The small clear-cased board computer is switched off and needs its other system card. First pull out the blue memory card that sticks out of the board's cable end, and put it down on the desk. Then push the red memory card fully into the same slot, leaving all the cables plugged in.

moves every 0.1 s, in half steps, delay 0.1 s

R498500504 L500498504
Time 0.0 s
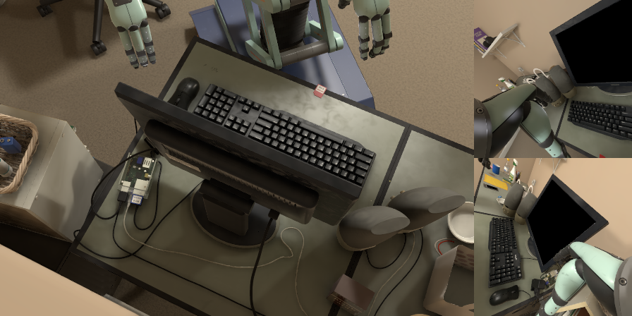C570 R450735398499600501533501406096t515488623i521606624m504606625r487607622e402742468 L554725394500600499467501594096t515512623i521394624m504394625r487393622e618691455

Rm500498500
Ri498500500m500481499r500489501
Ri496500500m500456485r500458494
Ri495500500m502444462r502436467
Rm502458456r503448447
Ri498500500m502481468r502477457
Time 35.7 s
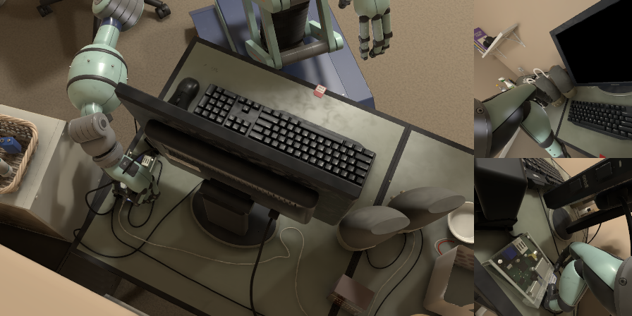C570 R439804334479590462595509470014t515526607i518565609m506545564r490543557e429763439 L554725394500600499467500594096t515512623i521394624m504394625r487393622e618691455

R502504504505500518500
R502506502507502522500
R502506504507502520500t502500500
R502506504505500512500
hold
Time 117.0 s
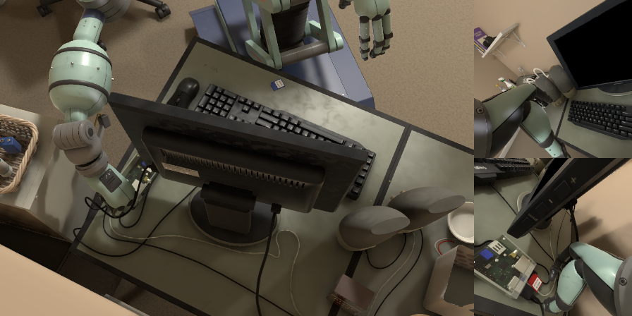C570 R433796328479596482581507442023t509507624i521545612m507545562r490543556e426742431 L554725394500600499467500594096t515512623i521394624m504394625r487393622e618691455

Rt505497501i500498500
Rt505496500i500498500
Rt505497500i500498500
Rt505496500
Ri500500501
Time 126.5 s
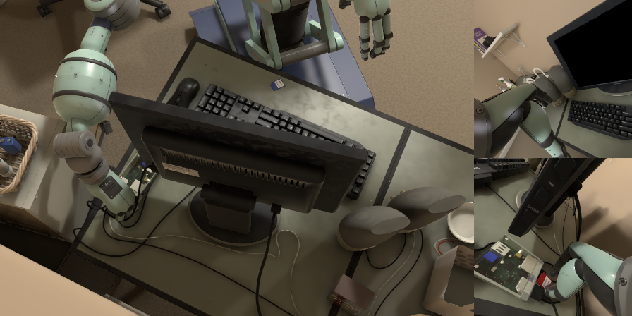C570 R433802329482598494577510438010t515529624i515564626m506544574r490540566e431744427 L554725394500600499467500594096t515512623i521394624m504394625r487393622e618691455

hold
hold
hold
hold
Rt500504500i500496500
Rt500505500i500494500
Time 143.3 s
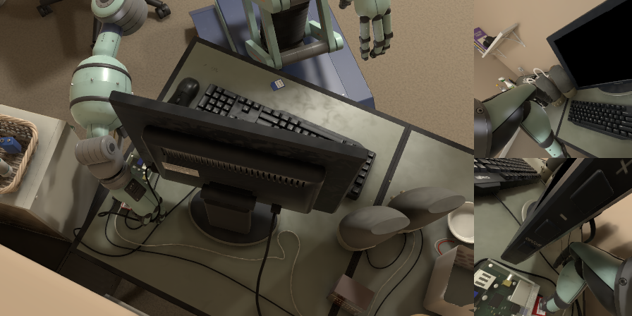C570 R445802327483598488586509449044t515507624i515587626m506544574r490540566e434746425 L554725394500600499467500594096t515512623i521394624m504394625r487393622e619691455

hold
R500502506
hold
R504502506r500501500
R506500506
R508500504t501501500r501501499
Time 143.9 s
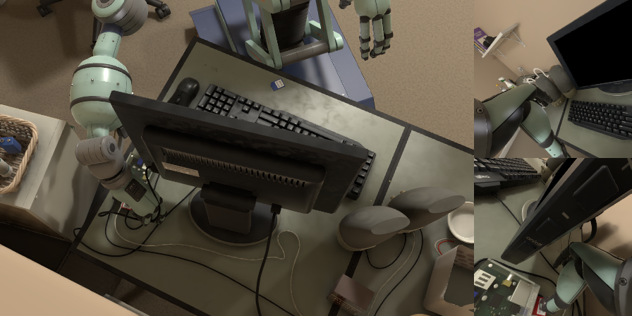C570 R446802327483598488586509449044t514506624i515587626m506544574r490540566e435746425 L554725394500600499467500594096t515512623i521394624m504394625r487393622e619691455

R506500504
hold
hold
Rr500499500
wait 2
R500494504t500503500i500497500
R498488504500500502500t500507500i500494500
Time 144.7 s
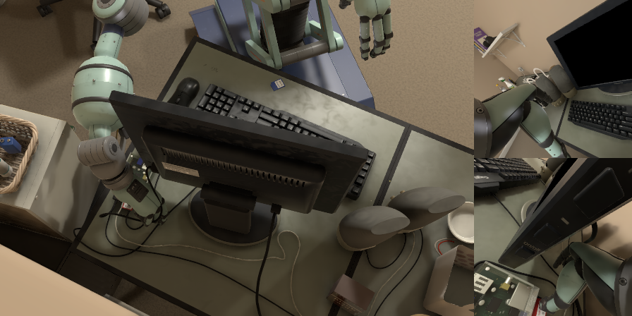C570 R446802327483598488586509449044t515507624i515587626m506544574r491540566e435746425 L554725394500600499467500594096t515512623i521394624m504394625r487393622e619691455

R494490506498492504500t500509500i500491500
R489496511496486506500t500511500i500489500
R487498511494484506500t500502500i500497500
R487498511492484506500t501511498i501489498m500500498r499500498
R487498511492484506500t500499500i500498500m500500501r499500500
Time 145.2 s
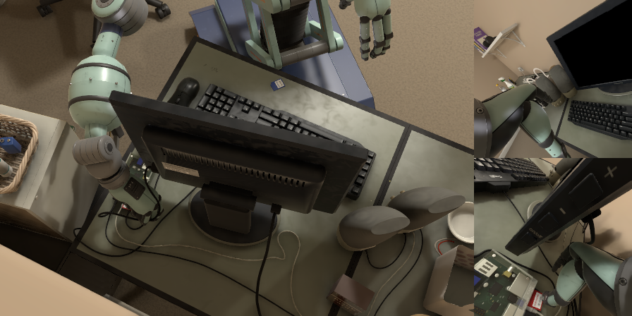C570 R444801326480596482590511458028t515517624i515576626m506544574r491540566e435745425 L554725394500600499467500594096t515512623i521394624m504394625r487393622e619691455

R487500511494482506500t500502500i500498500m500500501
R487498511494482506500t500502500i500498500m500500501
R489498511492482506500t501514498i501486497m500500497r500501498
R487500511492482506500t500501500i499500500m500500499r500500501
R487500511494484506500i499504501m500500501
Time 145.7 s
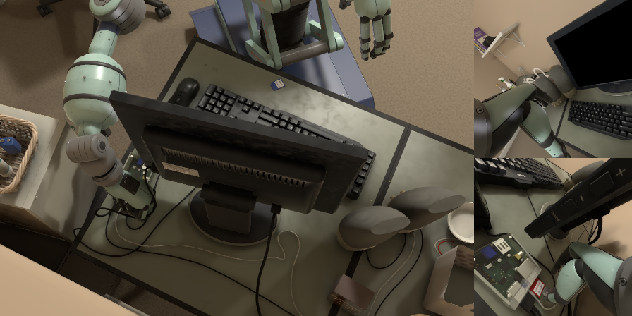C570 R440801327478593472596515475011t516528623i516565624m506543572r490540564e433745426 L554725394500600499467500594096t515512623i521394624m504394625r487393622e619691455

R489498511494484506500m500500502
R489498511494484504500
R493498510496490502500i500501500
hold
R500498508
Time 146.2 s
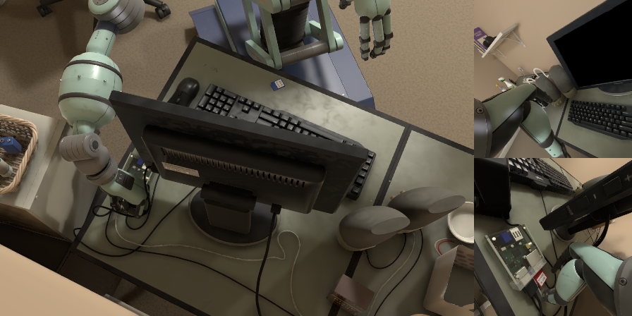C570 R437801327478592466597517485022t515521624i515572625m506543574r490540566e433745426 L554725394500600499467500594096t515512623i521394624m504394625r487393622e619691455

hold
hold
R499500510498498500500t500501500i500498500
R497502510t500503500i500496500
R497506510500498498500t501511499i502488498m500500498r500501498
R499508510500496496500t500502500i500499500m500501500r501500500
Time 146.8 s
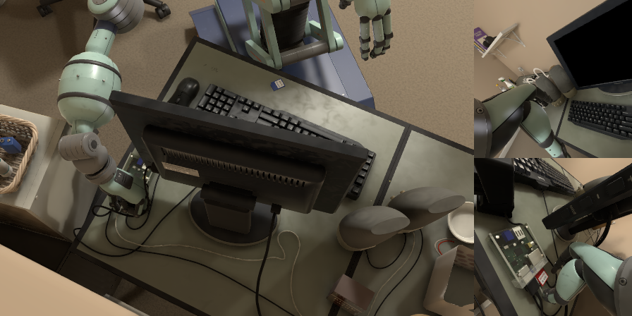C570 R437802328479591465597517486019t515523624i515570625m506543574r490540566e433745426 L554725394500600499467500594096t515512623i521394624m504394625r487393622e619691455

R501506510m500500501
R503504510m500500501r500500501
R504502508
R504500508
hold
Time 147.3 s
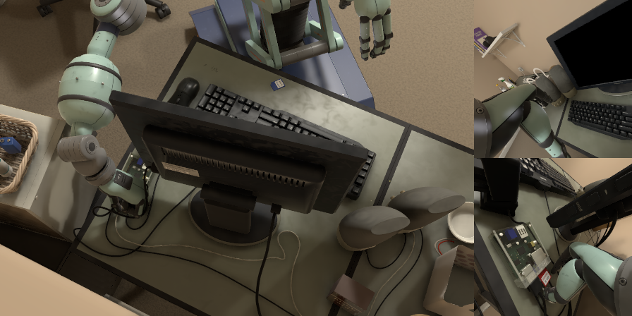C570 R437803328481592465598516488018t515524624i515570625m506544574r490540566e434746425 L554725394500600499467500594096t515512623i521394624m504394625r487393622e619691455

R504500508
R504498506
R504498506
hold
hold
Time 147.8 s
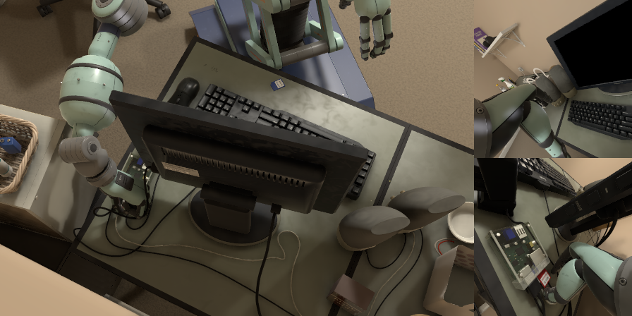C570 R437804327481592465598516488018t515524624i515570625m506544574r490540566e435746425 L554725394500600499467500594096t515512623i521394624m504394625r487393622e619691455

hold
R504498508
hold
R506498508r500499500
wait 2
R502498508
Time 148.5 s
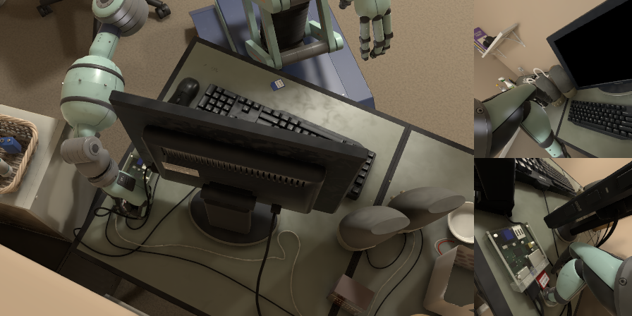C570 R438804327481592465598516488018t515524624i515570625m506544574r490540566e435746425 L554725394500600499467500594096t515512623i521394624m504394625r487393622e619691455

hold
Rr500501500
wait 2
R497496510i500499500
R493496510500498500500t500505499i500494499m500500499r500500499
R491496512t500501500i500499500m499500500r500499500
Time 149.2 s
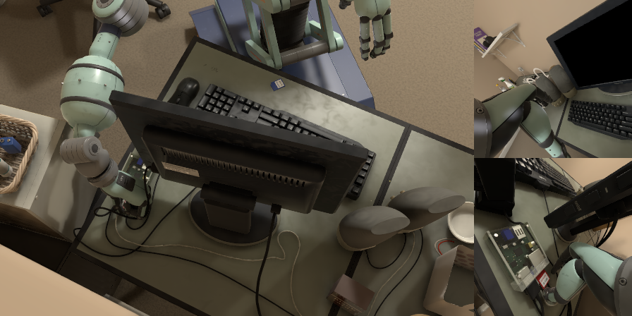C570 R437803327481592465598516488016t515525624i515568625m506543574r490540566e435745424 L554725394500600499467500594096t515512623i521394624m504394625r487393622e619691455

R495496512t500504500i500496499m499500500r500500499
R495498514498502498500t500499501i500502500m500500501r500500501
R497498514
R499498514500500498500
R503500514
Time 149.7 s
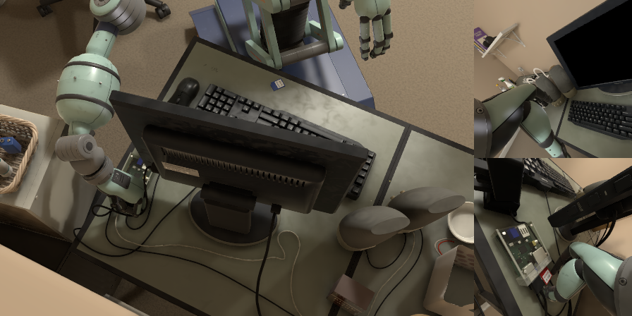C570 R436803328482592464598515488015t515526624i515568625m506543575r490540566e434746426 L554725394500600499467500594096t515512623i521394624m504394625r487393622e619691455

hold
R503500512
hold
hold
hold
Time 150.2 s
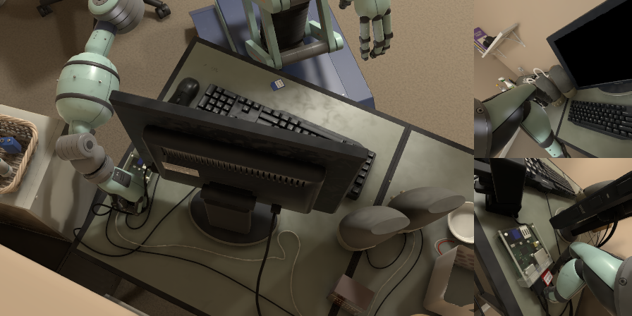C570 R436804329482592465598515489016t514525625i515568625m506543575r490540567e432746427 L554725394500600499467500594096t515512623i521394624m504394625r487393622e619691455

Rt501503500
Rt501506500i500497501
R503500510
Rt500506500i499496500
Rt500506500i500494500
Ri500493500
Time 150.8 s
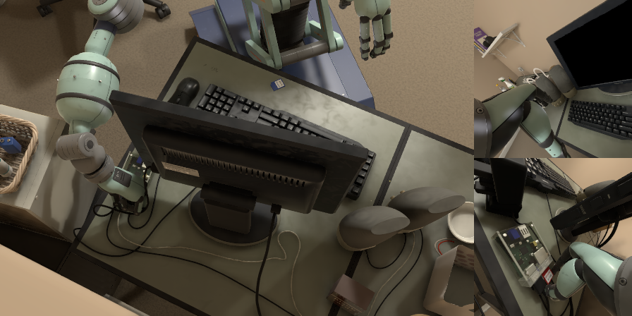C570 R436804329482592465598515489010t515530625i515566626m506543575r490540567e432746427 L554725394500600499467500594096t515512623i521394624m504394625r487393622e619691455

Rt501506500i501494500
Rt500507499i500498499
Rt500507499
Rt500508499
hold
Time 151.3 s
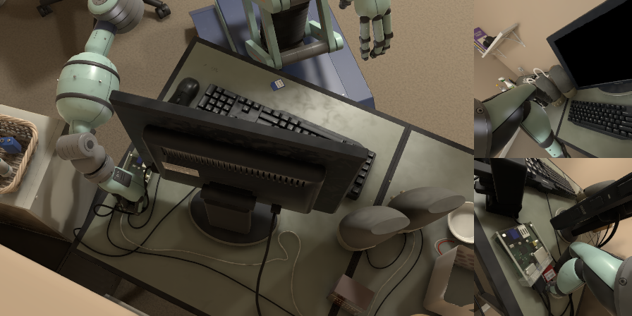C570 R436804329482592465598515489002t514536625i515562626m506544575r490540567e432746427 L554725394500600499467500594096t515512623i521394624m504394625r487393622e619691455

Rt500507500
Rt500509499
Ri500498500
Rt501507498i501497499r500500499
Rt501507497i501493498m500500497r500500498
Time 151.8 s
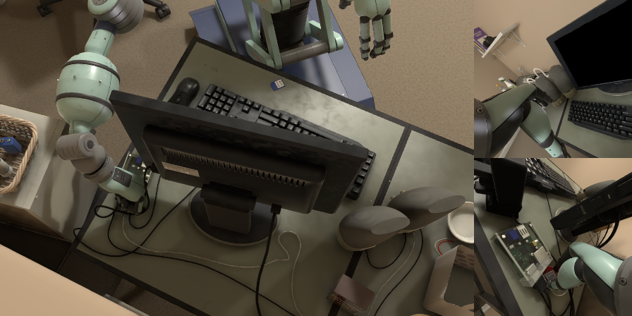C570 R436804329482592465598515489000t514540626i515563626m506544575r490540567e432746427 L554725394500600499467500594096t515512623i521394624m504394625r487393622e619691455

Rt501506497i501493498r500500497
R500498508t501505498m500500497r500500497
Rm500500497r500500497
Rm500500497
Rm500500497r500501498
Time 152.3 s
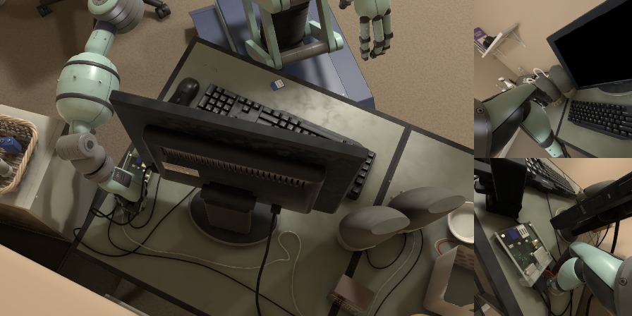C570 R436804329482592465598515489000t514542624i515561625m506544571r490540562e432746427 L554725394500600499467500594096t515512623i521394624m504394625r487393622e619691455

Rt501504499
R502496508t501499499i500497499m500500501r500500501
R504494506t501492500i500501500m500499504r500499504
R506492506t501489500i500502500m500500505r500499505
R508490508t500490500m500499503
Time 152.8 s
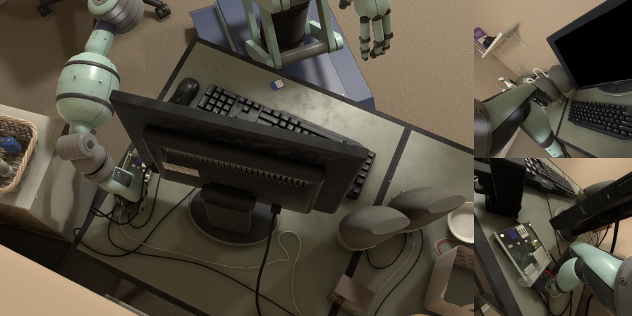C570 R436804329482592465598515489000t515540624i516560625m507544570r490540563e432746427 L554725394500600499467500594096t515512623i521394624m504394625r487393622e619691455

R507490510t500495500m500500502
R505490510
R501492510
R501496510
hold
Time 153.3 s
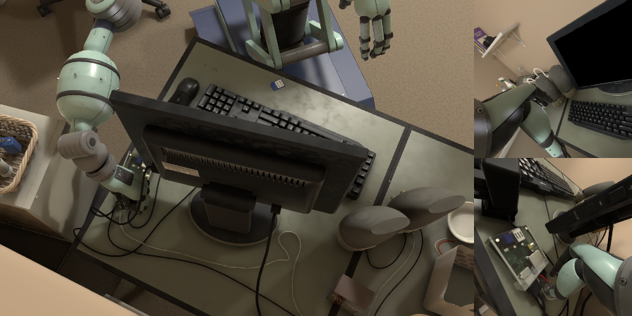C570 R438802330482592465598515489007t515531624i516563625m507543574r490540566e431746428 L554725394500600499467500594096t515512623i521394624m504394625r487393622e619691455

hold
hold
R501498510502502498500
R501498512508502494500
R501498512510502493500
R505498514510502493500
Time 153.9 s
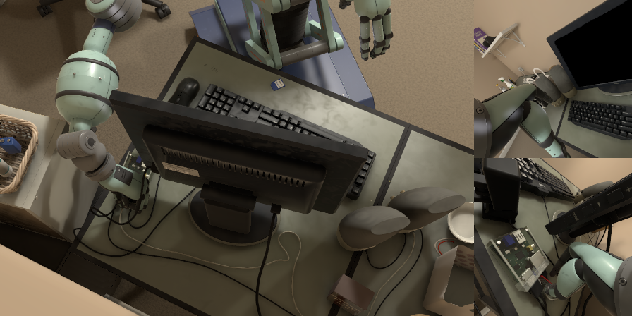C570 R438802331485594468599512488007t515531624i516563625m507543574r490540566e433745426 L554725394500600499467500594096t515512623i521394624m504394625r487393622e619691455

hold
hold
hold
R499498510t500504500i500497500
R497498510t500506500i500496500
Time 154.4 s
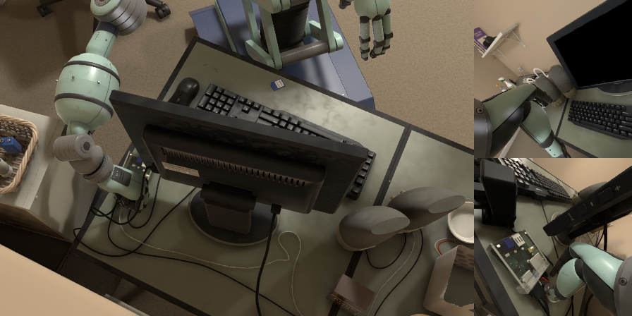C570 R438802331486595472599511488007t515531624i516563625m507543574r490540566e434745425 L554725394500600499467500594096t515512623i521394624m504394625r487393622e619691455

R497498510i500495500
R499498510t500505500i501495500
R501498512t500504500i501495500
Rt500504500i501495500
R501498510t500505500i500495500
